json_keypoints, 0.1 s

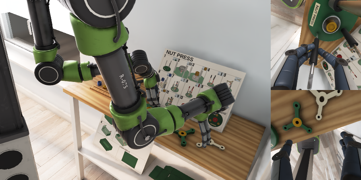R 530 -147 99, 0 0 -100, 13 -99 0, 126, tips 0 -75 146, 12 74 147, -12 74 147. L 496 61 127, 18 -32 -93, 77 63 -7, 6, tips 0 12 144, 12 -11 146, -12 -11 147. Base. Camera -88 -629 770, 47 70 -55, 85 -52 7
{"right": {"points": [530.4, -147.4, 219.3, 521.1, -74.6, 99.5, 539.6, -219.6, 99.1], "thumb": [0.0, -74.9, 145.6], "index": [11.5, 73.7, 146.7], "middle": [-11.5, 73.7, 146.7]}, "left": {"points": [474.5, 100.1, 238.2, 506.1, 69.5, 125.9, 486.1, 52.9, 127.8], "thumb": [0.0, 12.1, 144.3], "index": [11.5, -11.3, 146.2], "middle": [-11.5, -10.7, 147.0]}, "base": [0.0, 0.0, 0.000]}

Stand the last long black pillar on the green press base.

{"right": {"points": [530.7, -147.4, 219.0, 521.4, -74.7, 99.2, 539.9, -219.7, 98.9], "index": [11.5, 73.6, 146.8]}, "left": {"points": [473.2, 102.5, 196.3, 505.0, 67.3, 85.6, 489.5, 54.7, 87.0], "thumb": [0.0, 3.1, 141.3], "index": [11.5, -1.2, 142.3], "middle": [-11.5, -0.6, 142.0]}, "base": [0.1, -0.1, 0.000]}
